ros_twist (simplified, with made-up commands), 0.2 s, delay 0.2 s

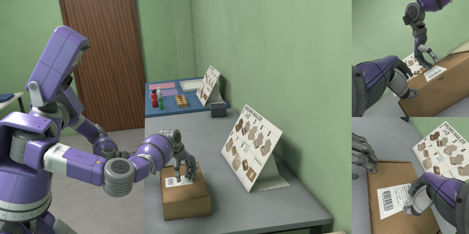R 559 7 110, -12 -12 -99, 71 68 -17, 39, tips 15 20 124, 21 73 125, 4 74 125, -12 74 122. L 454 101 118, 70 -4 -71, -71 4 -70, 40, tips 14 -19 125, 21 -74 126, 4 -74 125, -13 -75 122. Base. Camera 489 -1153 779, 5 94 -33, 99 -9 -9

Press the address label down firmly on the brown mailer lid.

right_twist: {linear: {x: -0.040, y: 0.009, z: -0.001}, angular: {x: -0.03, y: 0.01, z: -0.40}}
right_gripper: {position: 0.039}
right_thumb: {thumb_x: 0.000, thumb_y: 0.000, thumb_z: 0.000}
right_index: {index_x: 0.000, index_y: 0.000, index_z: 0.000}
right_middle: {middle_x: 0.000, middle_y: 0.000, middle_z: 0.000}
right_ring: {ring_x: 0.000, ring_y: 0.000, ring_z: 0.000}
left_twist: {linear: {x: 0.000, y: 0.023, z: -0.036}, angular: {x: -0.01, y: 0.05, z: -0.03}}
left_gripper: {position: 0.040}
left_thumb: {thumb_x: 0.000, thumb_y: 0.000, thumb_z: 0.000}
left_index: {index_x: 0.000, index_y: 0.000, index_z: 0.000}
left_middle: {middle_x: 0.000, middle_y: 0.000, middle_z: 0.000}
left_ring: {ring_x: 0.000, ring_y: 0.000, ring_z: 0.000}
cmd_vel: {linear: {x: 0.000, y: 0.000}, angular: {z: 0.00}}
